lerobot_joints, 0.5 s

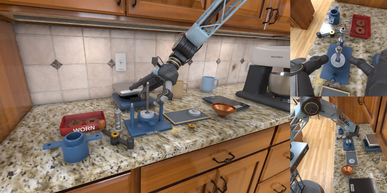R joints -5 38 28 106 37 43 -24, 569 449 1032, -26 60 -75, 92 39 -1, 57, tips 0 -41 165, 30 124 158, 0 39 167, -30 124 157. Torso joints 543. Camera 24 553 1234, 94 -15 -31, -16 -99 2
{"j1.pos": -4.6, "j2.pos": 37.9, "j3.pos": 28.1, "j4.pos": 105.8, "j5.pos": 36.7, "j6.pos": 43.1, "j7.pos": -23.8, "grip.pos": 37, "thumb_x.pos": 0.0, "thumb_y.pos": -41.2, "thumb_z.pos": 164.6, "index_x.pos": 30.3, "index_y.pos": 123.8, "index_z.pos": 157.9, "middle_x.pos": 0.0, "middle_y.pos": 38.9, "middle_z.pos": 166.7, "ring_x.pos": -30.3, "ring_y.pos": 124.2, "ring_z.pos": 157.1, "t1.pos": 543.4}

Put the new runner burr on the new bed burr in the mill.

{"j1.pos": 3.9, "j2.pos": 35.1, "j3.pos": 27.5, "j4.pos": 109.3, "j5.pos": 37.9, "j6.pos": 45.4, "j7.pos": -27.5, "grip.pos": 37, "thumb_x.pos": 0.0, "thumb_y.pos": -41.7, "thumb_z.pos": 164.8, "index_x.pos": 30.3, "index_y.pos": 124.8, "index_z.pos": 157.2, "middle_x.pos": 0.0, "middle_y.pos": 39.1, "middle_z.pos": 166.4, "ring_x.pos": -30.3, "ring_y.pos": 124.5, "ring_z.pos": 156.8, "t1.pos": 543.4}
